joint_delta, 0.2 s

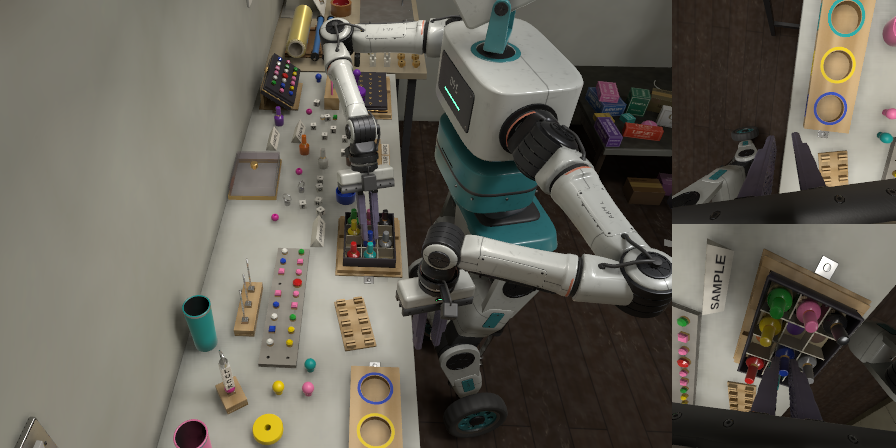R joints 87 22 -108 115 -103 49 3, 331 57 65, -2 42 -91, -100 -5 0, 14. L joints 117 98 -121 127 -95 89 -57, 299 419 123, 0 0 -100, 100 5 0, 25. Torso joints 386. Base. Camera 578 1018 1029, -12 -72 -69, -99 17 0

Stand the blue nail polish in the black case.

R500500500500499500501511
